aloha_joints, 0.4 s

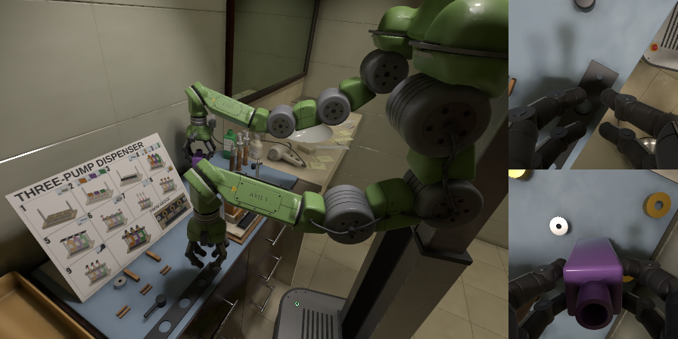R joints -1 43 9 54 131 133 125, 658 -182 131, 1 0 -100, 99 13 1, 44, tips 18 -29 146, 18 30 146, -18 30 146, -18 -29 146. L joints 5 -27 77 54 47 -129 53, 463 230 84, 0 -1 -100, -98 -19 0, 12, tips 18 14 146, 18 -14 147, -18 -14 146, -18 14 147. Torso joints 767. Base. Camera 287 656 650, 15 -84 -52, -97 -22 8
[0.090, -0.470, 1.338, 0.935, 0.820, -2.258, 0.918, 0.10, 0.018, 0.014, 0.146, 0.018, -0.014, 0.147, -0.018, -0.014, 0.146, -0.018, 0.014, 0.147, -0.026, 0.754, 0.155, 0.938, 2.284, 2.327, 2.183, 0.35, 0.018, -0.029, 0.146, 0.018, 0.030, 0.146, -0.018, 0.030, 0.146, -0.018, -0.029, 0.146, 0.767, 0.000, 0.000, 0.000]

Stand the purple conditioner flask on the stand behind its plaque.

[0.091, -0.473, 1.339, 0.937, 0.820, -2.258, 0.918, 0.10, 0.018, 0.014, 0.146, 0.018, -0.015, 0.147, -0.018, -0.014, 0.146, -0.018, 0.013, 0.147, -0.049, 0.577, 0.421, 0.995, 2.063, 2.600, 1.594, 0.23, 0.018, -0.006, 0.139, 0.018, -0.003, 0.134, -0.018, -0.002, 0.133, -0.018, 0.002, 0.134, 0.767, 0.000, 0.000, 0.000]
